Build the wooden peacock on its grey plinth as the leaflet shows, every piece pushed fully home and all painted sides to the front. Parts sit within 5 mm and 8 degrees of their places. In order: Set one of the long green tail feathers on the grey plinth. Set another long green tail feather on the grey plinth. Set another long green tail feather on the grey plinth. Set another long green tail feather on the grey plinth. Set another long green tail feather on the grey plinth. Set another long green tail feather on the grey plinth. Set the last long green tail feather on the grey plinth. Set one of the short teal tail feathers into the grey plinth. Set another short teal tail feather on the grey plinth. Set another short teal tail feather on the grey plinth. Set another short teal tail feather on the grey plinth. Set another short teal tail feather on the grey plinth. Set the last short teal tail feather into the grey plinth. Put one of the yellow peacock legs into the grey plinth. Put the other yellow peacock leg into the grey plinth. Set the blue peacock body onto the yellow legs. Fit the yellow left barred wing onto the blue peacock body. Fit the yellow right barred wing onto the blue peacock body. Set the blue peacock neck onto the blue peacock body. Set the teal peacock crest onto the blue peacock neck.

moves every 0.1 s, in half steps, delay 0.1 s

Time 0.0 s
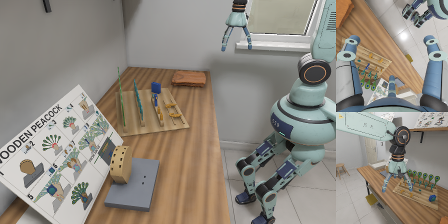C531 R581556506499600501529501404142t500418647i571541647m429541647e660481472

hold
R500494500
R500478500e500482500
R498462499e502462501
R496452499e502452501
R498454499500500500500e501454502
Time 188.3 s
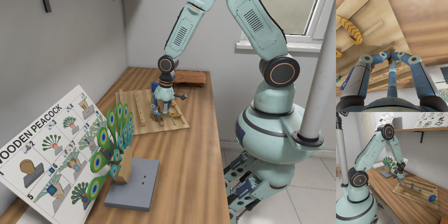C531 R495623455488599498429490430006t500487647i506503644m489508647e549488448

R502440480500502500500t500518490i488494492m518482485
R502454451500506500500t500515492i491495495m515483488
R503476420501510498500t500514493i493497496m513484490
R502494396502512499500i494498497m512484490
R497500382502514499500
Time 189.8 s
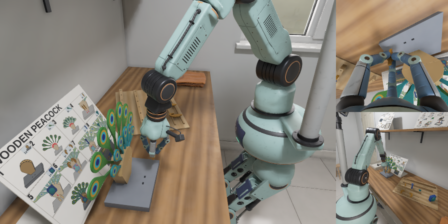C531 R488616375491599506409494458005t500487647i505503644m489507647e547496408

R463540464500504500500i491496495m517479485
R482532484
R495518496t500516491i495498497m514481487
Rt500514493i498500499m512484490
hold
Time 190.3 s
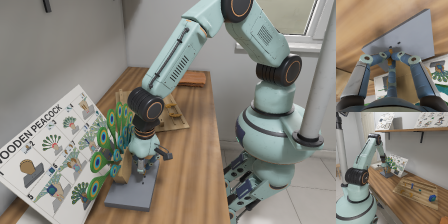C531 R483623370491599506409495460006t500487647i506504645m489507647e542504404

R500500500t500514492i497499499
Rt500515491m513483489
hold
hold
R502502501t500516491i496498498m514482488
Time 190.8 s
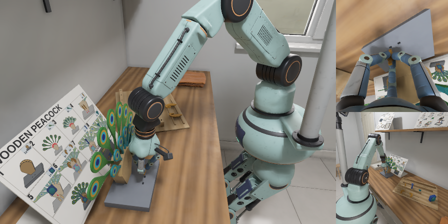C531 R483623370491599506409494460006t500487646i506504645m489507647e542504404

R504506499498500501500t500517491
R507508498498498501500i495498497
R504508499m515482487
R500508500
R496508501
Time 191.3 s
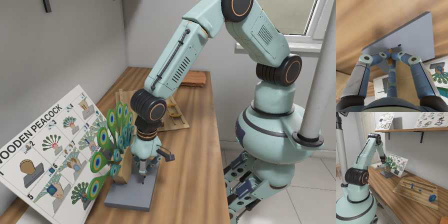C531 R484625370491599505409493459006t500487646i506504645m489507646e542504403

R496506501
hold
R498502499
R498502499
R499504502
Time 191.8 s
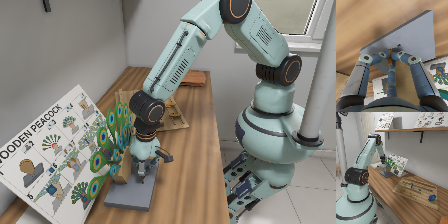C531 R483626370491599505409493459006t500487646i506504645m489507646e541505403

hold
R500504500
hold
R500504500
R500504500
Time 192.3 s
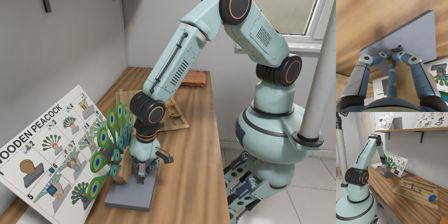C531 R483627370491599505409493459006t500487646i506504645m489507646e541505403

R500508500
R500512500
R500512500t499517491i496498498
R500512500
R500500500t499518490i496497498m515481487
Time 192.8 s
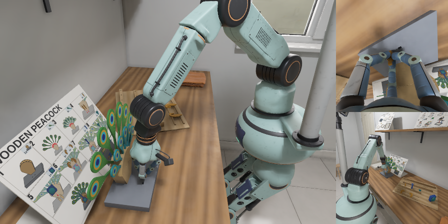C531 R483629370491599505409493459006t500487646i506504645m489507646e540506403

Rt499519490i495497498m516481486
Rt499519489i495497497
Rt499519490m516480486
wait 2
Rt499513493i497498498m513486491
Rt500504498i499499500m504496498
Rt500499500i501501500m499500500
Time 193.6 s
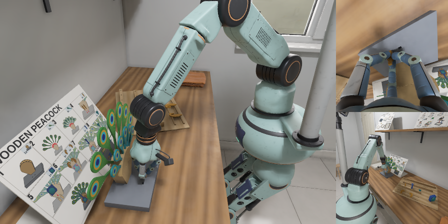C531 R483629370491599505409493459007t500487647i506504645m489508647e540506403

Rt500497500i503502500m497501500
Rt500495500i506503500m495502500
Rt500490500i512506501m491504500
hold
Rt500496500i508504501m496502500
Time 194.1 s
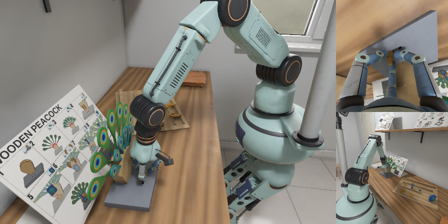C531 R483629370491599505409493459026t500477647i516509646m481512647e540506403

Rm499500500
Ri502501501
hold
Ri500501500
R500496500
R502484501500500506500
R506470502501498511500
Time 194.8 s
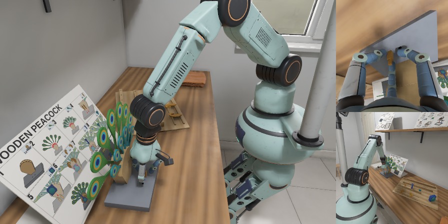C531 R483628370490599505409493459030t500476647i520512646m480512647e541505403

R517452507501498517500
R529446521503498518500
R548460550501494511500
R559478576499492502500
R553486601499490498500
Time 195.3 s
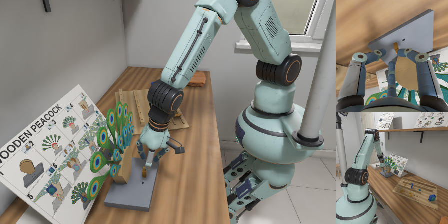C531 R491617378478597505412482456030t500477647i520512646m480512647e552490411

R541490621499488496500
R528492629500488494500
R516490630500488494500
R503490630500488494500
R494490632502488494500
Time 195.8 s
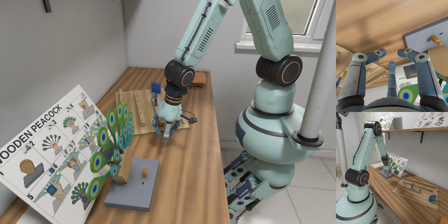C531 R499614411481598501417484446030t500477647i520512646m480512647e558482429

R488492632501486496500
R484492631499486496500
R480492630500488494500
R478494629501488496500
R477506627501488496500
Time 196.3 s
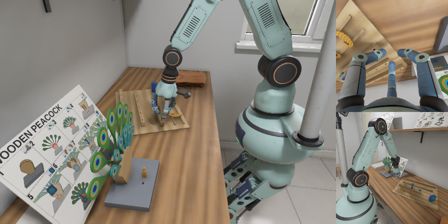C531 R496612447485599498424487437030t500477647i520512646m480512647e557482445

R478520615501490496500
R483530587501492496500
R490530555501494498500
R495518524
hold
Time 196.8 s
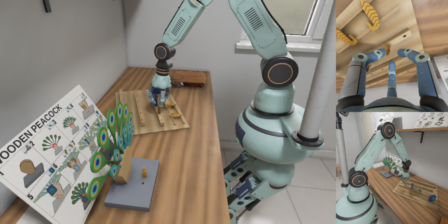C531 R492618470488599496429489431030t500477647i520512646m480512647e550488454

hold
hold
hold
hold
hold
R500508500t500508500i494496500m506496500
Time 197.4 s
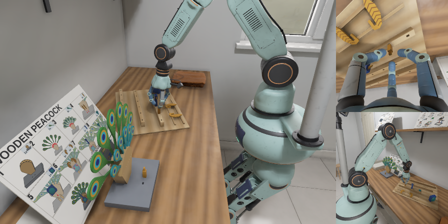C531 R492618470488599497429489431030t500477647i520512646m480512647e550488454

R500516500t500513500i490494500m511494500
R501528498502500501500m510494500
R501534498t500505498i494496498m507496497
R502532499t500502500i497498500m503498500
R500524500t500506497i495497497m506496497
